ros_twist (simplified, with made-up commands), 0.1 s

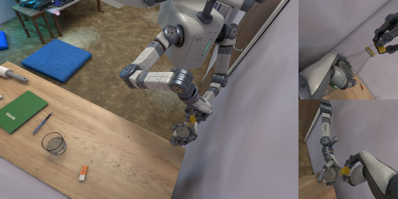R 444 -213 256, 24 -3 -97, 16 99 1, 24, tips 15 25 125, 24 63 125, 6 63 125, -10 42 56, -22 42 50. L 455 -251 131, -1 -100 2, -100 1 -3, 31, tips 16 -11 124, 21 -61 124, 4 -54 125, -12 -59 121, -28 -69 109. Camera 649 -569 792, -50 32 -80, 34 93 15

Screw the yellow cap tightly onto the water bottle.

right_twist: {linear: {x: 0.004, y: 0.000, z: -0.012}, angular: {x: 0.01, y: -0.09, z: 0.00}}
right_gripper: {position: 0.009}
right_thumb: {thumb_x: 0.000, thumb_y: 0.000, thumb_z: 0.000}
right_index: {index_x: 0.000, index_y: 0.000, index_z: 0.000}
right_middle: {middle_x: 0.000, middle_y: 0.000, middle_z: 0.000}
right_ring: {ring_x: 0.000, ring_y: 0.000, ring_z: 0.000}
right_little: {little_x: 0.000, little_y: 0.000, little_z: 0.000}
left_twist: {linear: {x: 0.000, y: 0.000, z: 0.000}, angular: {x: 0.00, y: 0.00, z: 0.00}}
left_gripper: {position: 0.016}
left_thumb: {thumb_x: 0.000, thumb_y: 0.000, thumb_z: 0.000}
left_index: {index_x: 0.000, index_y: 0.000, index_z: 0.000}
left_middle: {middle_x: 0.000, middle_y: 0.000, middle_z: 0.000}
left_ring: {ring_x: 0.000, ring_y: 0.000, ring_z: 0.000}
left_little: {little_x: 0.000, little_y: 0.000, little_z: 0.000}
